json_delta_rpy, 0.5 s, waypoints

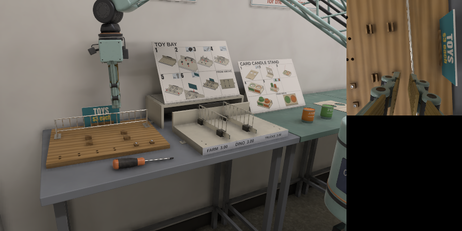R 786 -595 148, -1 2 -100, -29 -96 -1, 18. Base. Camera 1006 392 411, -41 -86 -31, -90 43 0

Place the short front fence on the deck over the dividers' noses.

{"arm": {"position": {"x": 52.3, "y": -25.1, "z": -10.0}, "rotation": {"roll": -0.7, "pitch": -0.8, "yaw": 13.0}}, "base": {"forward": 0.6, "left": 0.0, "turn_left": 0.0}}
